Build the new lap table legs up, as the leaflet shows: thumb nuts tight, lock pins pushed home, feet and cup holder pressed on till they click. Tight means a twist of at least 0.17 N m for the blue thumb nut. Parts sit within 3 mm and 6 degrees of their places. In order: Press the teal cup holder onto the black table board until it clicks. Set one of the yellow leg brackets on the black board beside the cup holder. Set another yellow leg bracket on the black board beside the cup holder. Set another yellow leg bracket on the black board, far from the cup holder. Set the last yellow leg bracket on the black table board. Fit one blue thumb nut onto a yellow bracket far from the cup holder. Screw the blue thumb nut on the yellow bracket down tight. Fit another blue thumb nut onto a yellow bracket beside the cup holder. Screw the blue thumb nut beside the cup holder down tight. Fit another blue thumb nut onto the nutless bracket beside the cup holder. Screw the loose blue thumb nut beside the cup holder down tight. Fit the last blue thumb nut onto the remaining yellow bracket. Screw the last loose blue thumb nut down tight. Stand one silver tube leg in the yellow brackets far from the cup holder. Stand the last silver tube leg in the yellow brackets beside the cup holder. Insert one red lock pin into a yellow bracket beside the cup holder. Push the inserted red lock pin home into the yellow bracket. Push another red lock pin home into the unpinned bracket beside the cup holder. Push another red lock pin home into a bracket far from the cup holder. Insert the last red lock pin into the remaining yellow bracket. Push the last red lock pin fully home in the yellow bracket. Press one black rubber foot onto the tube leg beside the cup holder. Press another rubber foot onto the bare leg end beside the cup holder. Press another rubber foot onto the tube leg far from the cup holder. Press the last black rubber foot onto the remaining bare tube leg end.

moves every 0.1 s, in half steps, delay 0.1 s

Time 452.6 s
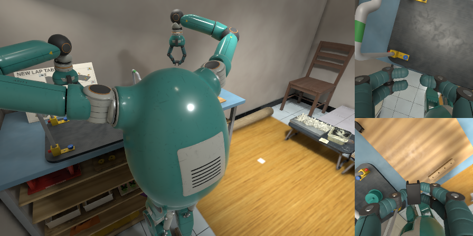C533 R493579534500600499600500500018t500482644i512517646m488517646e564543520 L386590423481598504566510575018t500518629i512483631m488483631e369542353

B499484579
B499484579
B499484577
B499485573
B499486569
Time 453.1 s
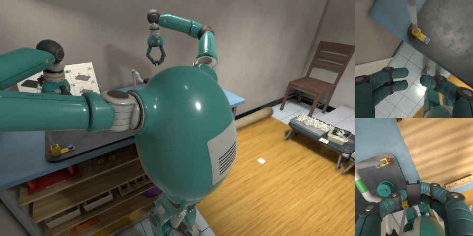C533 R463579533501600500596500529018t500482644i512517646m488517646e534543541 L393590396480598498541510591018t500518629i512483631m488483631e398542323

B499487564
B499488558
B499489550
B499491542
B499493533
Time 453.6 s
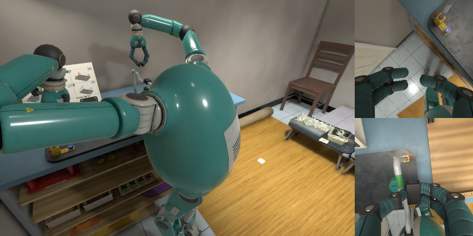C533 R442579527501600500587500549018t500482644i512517646m488517646e510543549 L403590378481598494521510597018t500518629i512483631m488483631e422542308

B499496523
B499498512
hold
hold
hold
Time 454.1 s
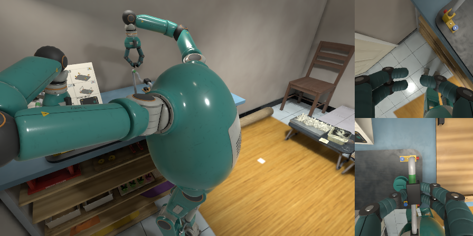C533 R438579525501600500585500552018t500482644i512517646m488517646e505543550 L406590375482598493517510598018t500518629i512483631m488483631e428542306

hold
hold
R496510496t500528486m500476489
R491518491500498500500
R492514493
hold
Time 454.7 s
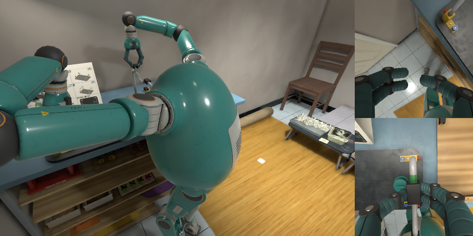C533 R437581524501600500585500553018t500482644i512517646m488517646e504544550 L405590375482598493517510598018t500518629i512483631m488483631e428542306

hold
hold
R499512507503504496500
R496526515503506492500
R496528511503504492500
